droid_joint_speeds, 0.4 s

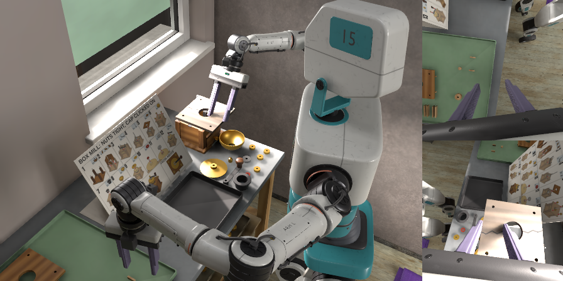R joints 94 77 -84 114 -69 73 -36, 427 -251 228, 16 47 -87, 95 -31 0, 52. L joints 124 62 -121 91 -75 90 -67, 470 400 227, 0 0 -100, -100 3 0, 64. Torso joints 376. Base. Camera 137 1009 1215, 18 -74 -65, -97 -24 0

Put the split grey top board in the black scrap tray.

[-0.23, -0.28, -0.12, 0.46, -0.52, -0.44, 0.69, 0.67, 0.00, 0.00, 0.00, 0.00, 0.00, 0.00, 0.00, 0.50, 0.000, 0.000, 0.000, 0.000]
